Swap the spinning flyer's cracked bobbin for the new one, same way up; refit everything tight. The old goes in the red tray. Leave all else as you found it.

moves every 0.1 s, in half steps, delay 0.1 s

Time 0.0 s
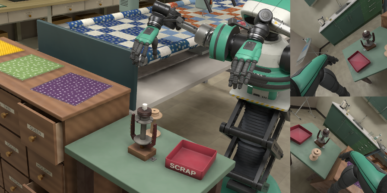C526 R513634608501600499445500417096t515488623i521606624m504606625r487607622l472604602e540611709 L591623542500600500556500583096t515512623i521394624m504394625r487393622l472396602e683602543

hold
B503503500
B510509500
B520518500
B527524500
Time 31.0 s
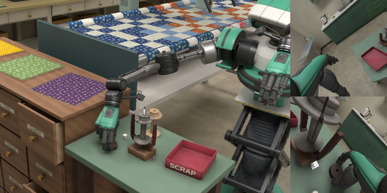C526 R482693542500600500478500403051t515514625i524579626m507580625r490541561l479540555e534643633 L608623513500600500556500583096t515512623i521394624m504394625r487393622l472396602e700606522

R504412499500512500500r500500502l500500502
R510394500500520500500r500500502e487454519
R520386496500524500500r500500502e489452516
R531388494500524500500r500500502l500500502
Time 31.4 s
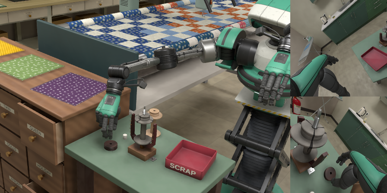C526 R483675541500600500469500405049t515515625i524579626m507578625r490541564l478539557e532635636 L608623513500600500556500583096t515512623i521394624m504394625r487393622l472396602e700606522

R543392490500524500500r500499501
R558402485500524500500r500499501
R576416480500524500500l501500501
R585436478500522500500
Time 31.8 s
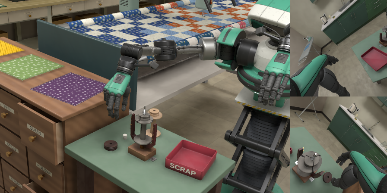C526 R493655539500600500453499412048t515515625i524579626m507578625r490540566l478539559e532629637 L608623514500600500556500583096t515512623i521394624m504394625r487393622l472396602e700606522

R585460478500520500500
R574484482502518500500
R556502485502512500500e502494491
R533520492500508498500t500505500i500495500m500495500
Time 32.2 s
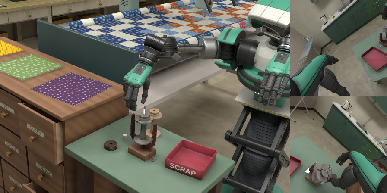C526 R509648535499600500442500419048t515515625i524579626m507578625r490540566l479539559e532627635 L608623513500600500556500583096t515512623i521394624m504394625r487393622l472396602e700606522

R514538497
R502546502t500505500i500494500
R498540502t500505500i500494500m500495500
R500524500t500504500i500494500m500495500
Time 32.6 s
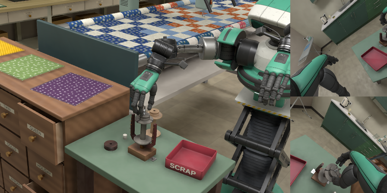C526 R511655534500600500440500420038t515520625i524573626m507573625r490540566l479539559e532630636 L608623514500600500556500583096t515512623i521394624m504394625r487393622l472396602e700606522

Rt500505500i500494500
R502502500t500500499i500499500m500495500
Rt501505499i500497499m500499500
R500502500t501512497i499494498m499496498r500501498l500500498
R500498500t502519496i499491498m499494498r500500497
